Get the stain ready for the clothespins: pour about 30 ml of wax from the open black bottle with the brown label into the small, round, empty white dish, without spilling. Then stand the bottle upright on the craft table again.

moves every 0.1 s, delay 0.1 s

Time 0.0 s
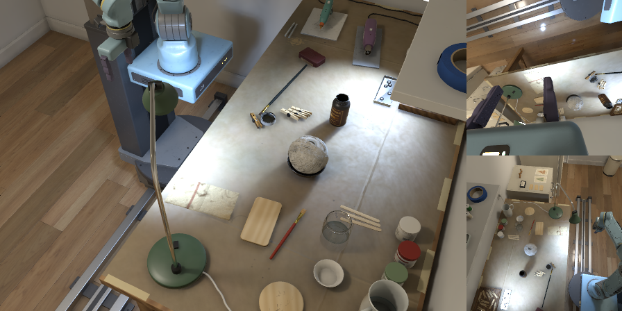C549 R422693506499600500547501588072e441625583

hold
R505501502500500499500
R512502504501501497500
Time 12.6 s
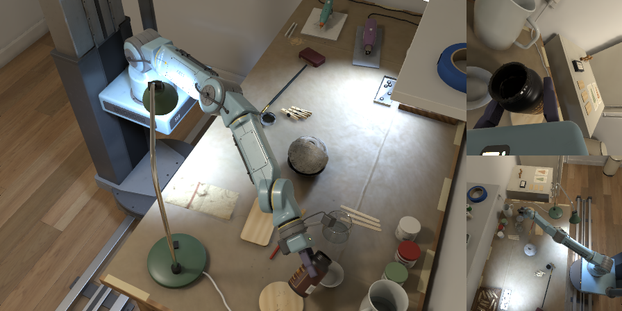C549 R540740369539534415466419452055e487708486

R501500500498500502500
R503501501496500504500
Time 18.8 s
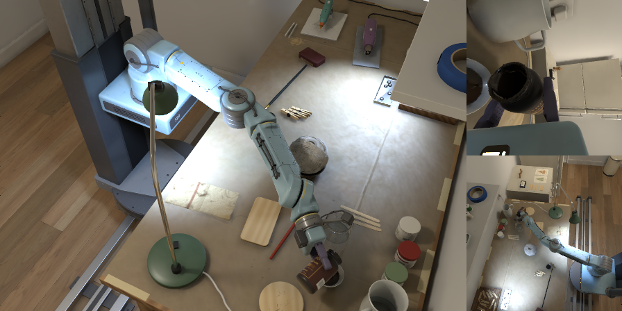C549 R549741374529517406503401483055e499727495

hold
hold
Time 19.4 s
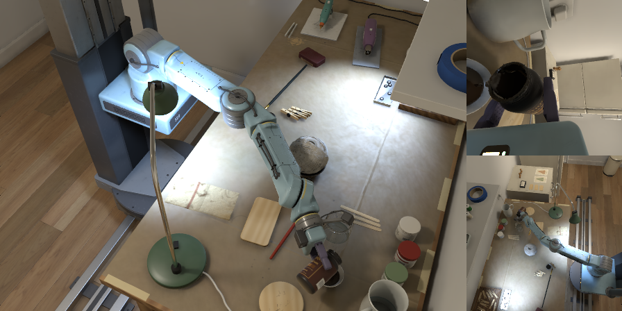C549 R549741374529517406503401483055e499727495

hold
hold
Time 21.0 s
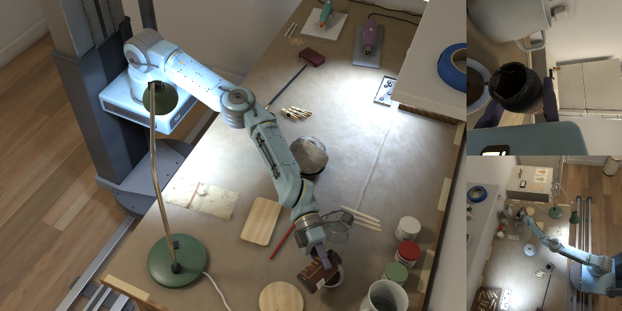C549 R549741374529517406503401483055e499727495

R498500499504500495500
R496501497508500490500
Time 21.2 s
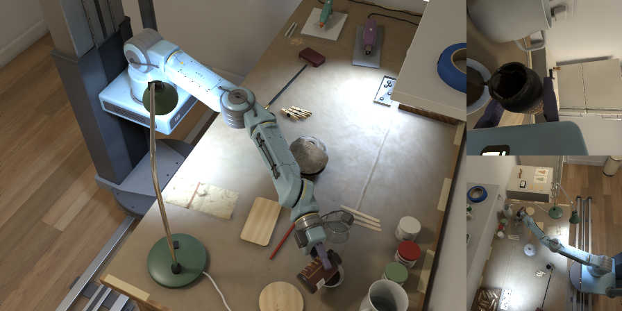C549 R549741374529517406502402483055e499727495

R496500496511500488500
R497502497512500487500
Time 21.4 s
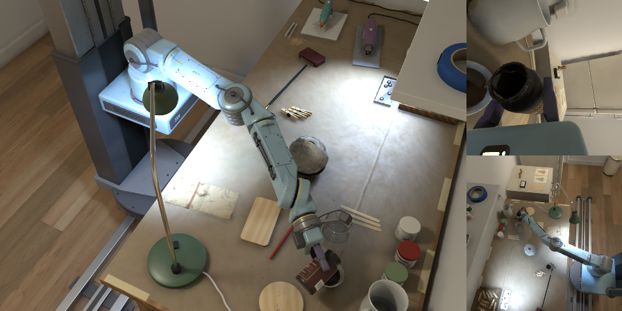C549 R548741373531521407493403476055e498724494

R497502498513500486500
R498503498513500486500
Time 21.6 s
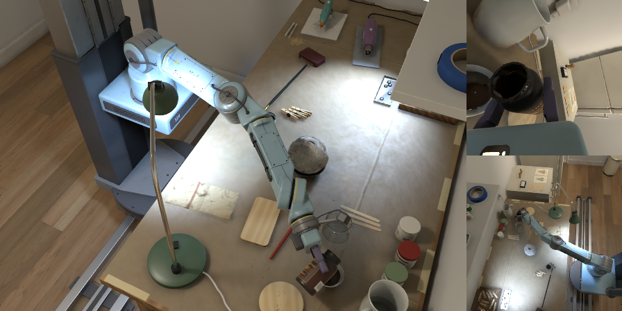C549 R547742372533526409483407467055e496720492

R498503498513500486500
R498501498512500486500
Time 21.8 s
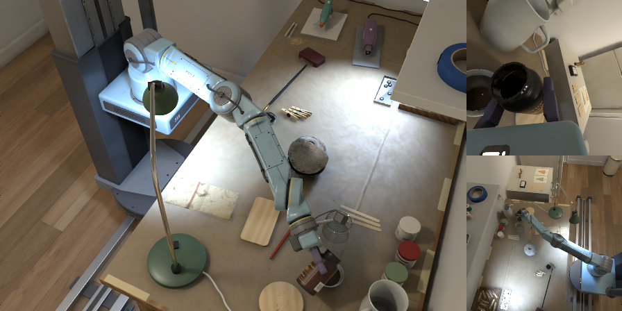C549 R547742372536531412473413458055e494717490

R499497499512500486500
R500496500513500486500
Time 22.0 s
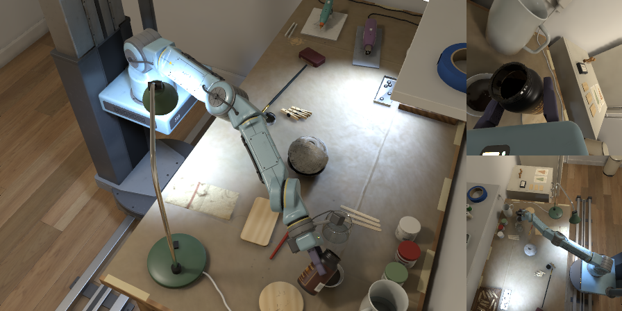C549 R546742371540535415463421451055e491715488

R499493500513500485500e487489490
R496491500514500484500
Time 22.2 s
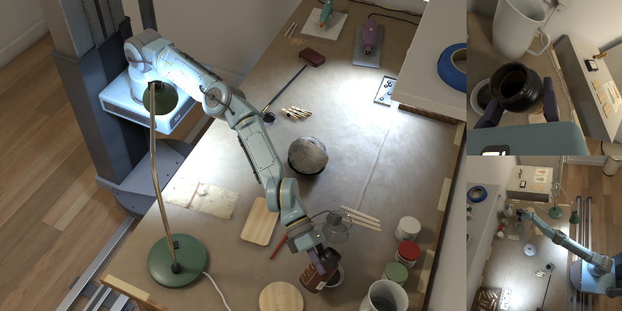C549 R546741372544538419455431443055e489713486

R492491503515502482500
R490495506516503481500
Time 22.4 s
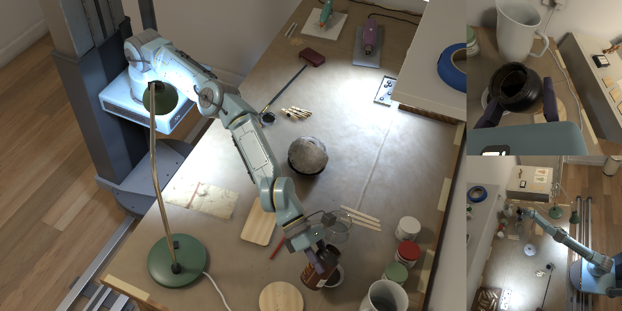C549 R545739372549541423446444437055e486710484

R488498509516505481500
R486502513515507482500
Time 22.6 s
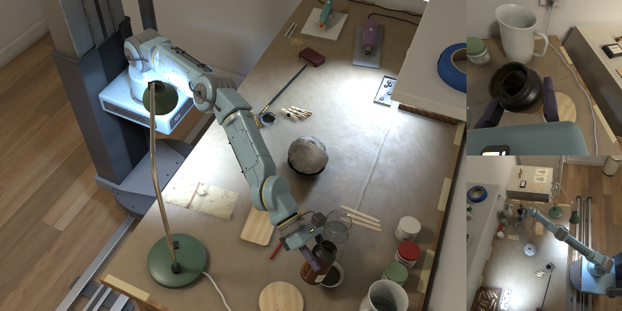C549 R542738373553542426437461433055e483703484

R489505515511507486500e490470504
R491507513507506491500
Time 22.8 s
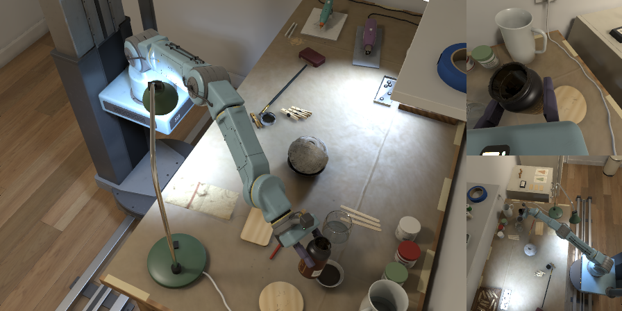C549 R539739376554542427429477433055e479696484

R494509512504505494500
R492507511504505495500
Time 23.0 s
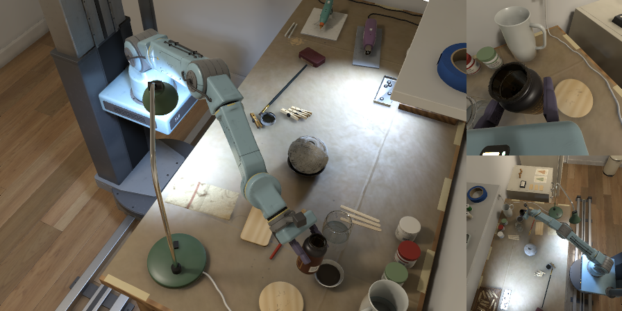C549 R538741379554542427425484435055e479691485

R492506510504506494500
R492506509504506494500e517497516
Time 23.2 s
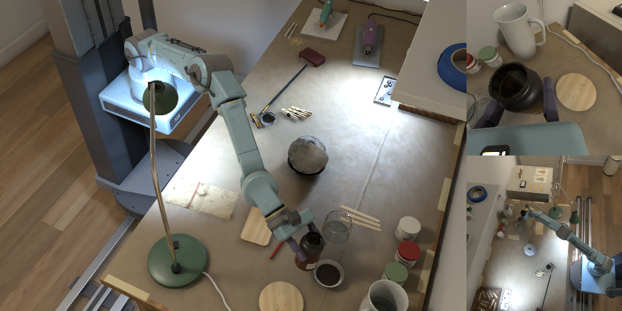C549 R536742381553542426422489438055e481689488

R492511513503507495500
R489520520502509495500
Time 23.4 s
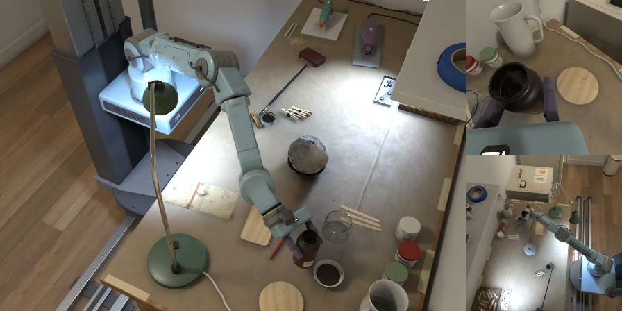C549 R535744384551542425419494441055e485688491

R488524522502510495500
R491522517501508498500
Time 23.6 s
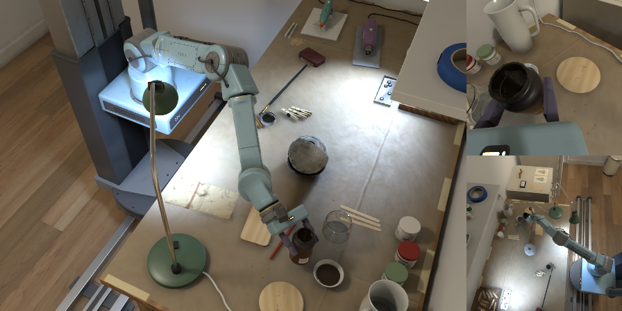C549 R532749389548541422415499447055e491689497

R495517509500505500500
R498515504
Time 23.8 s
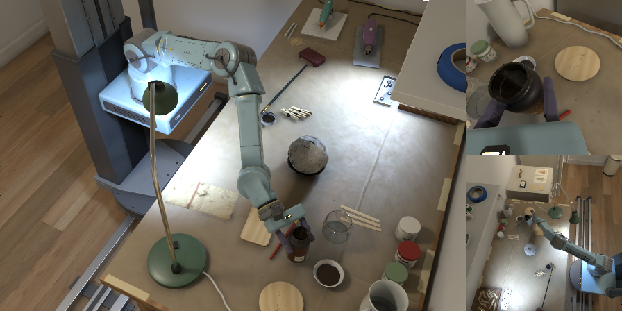C549 R531753392544541420413500451055e496690501

R499510502500501500500
hold
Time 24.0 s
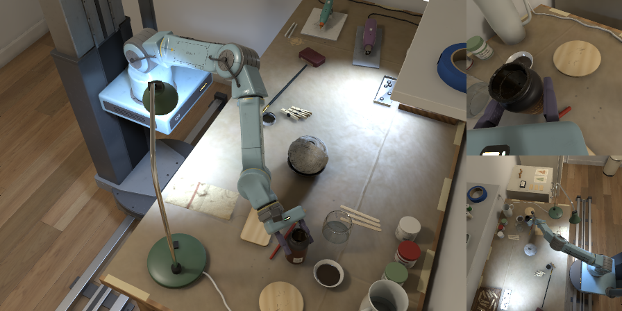C549 R530756392543541420412500453055e498693503

R501503500
hold
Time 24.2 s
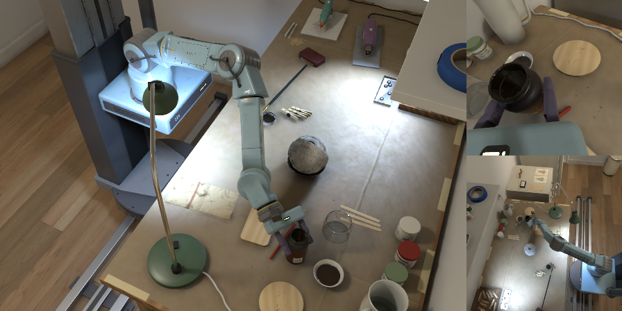C549 R530756392543541419412500453055e499694503

hold
hold
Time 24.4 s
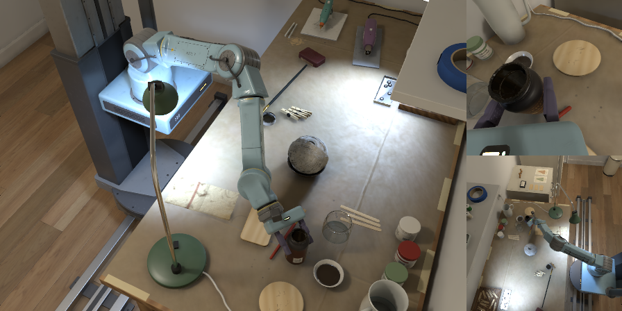C549 R530756392543541419412500453055e499694503

hold
hold
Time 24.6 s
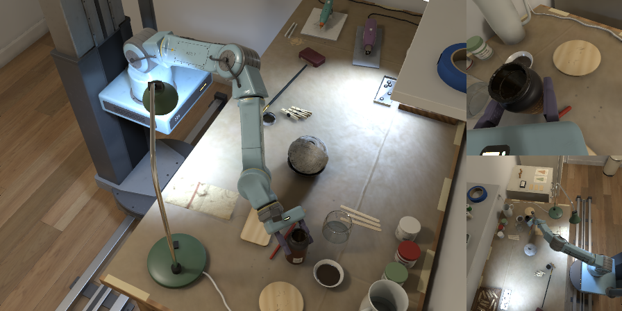C549 R530756392543541419412500453055e499694503

hold
hold
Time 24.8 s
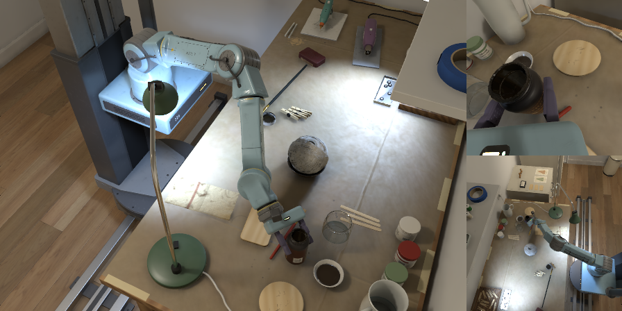C549 R530756392543541419412500453055e499694503

hold
hold
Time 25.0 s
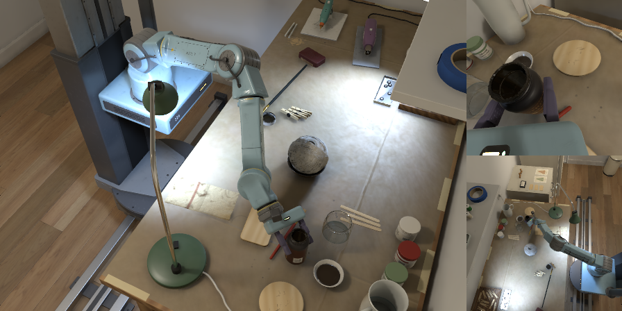C549 R530756392543541419412500453055e499694503

R500500500500500500500
hold
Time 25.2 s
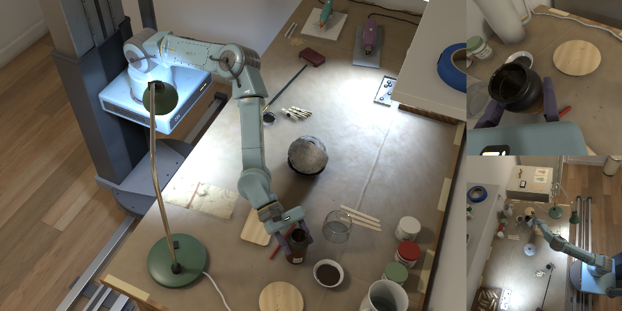C549 R530756392543541419412500453055e499694503

hold
hold
